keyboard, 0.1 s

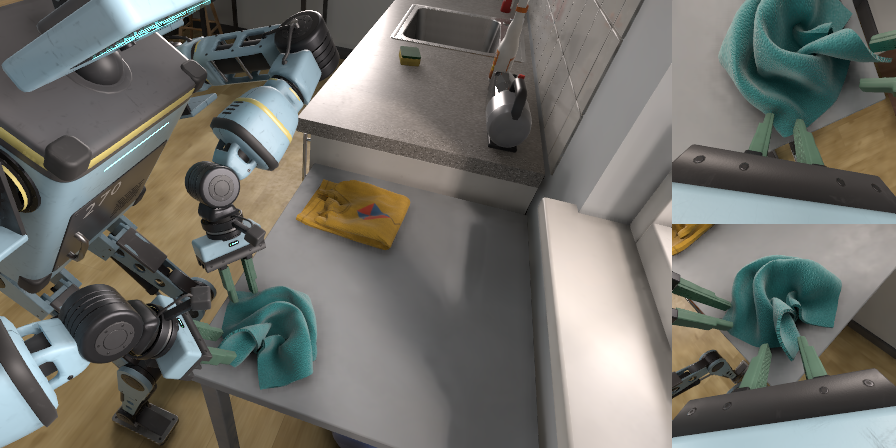R -136 595 356, 50 79 36, 58 0 -81, 38. L -123 616 483, 22 93 -30, -80 0 -60, 29. Base. Camera 1437, 5 67 74, 100 -8 0

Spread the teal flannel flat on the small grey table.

R> d3 f2 w1 L> a1 f2
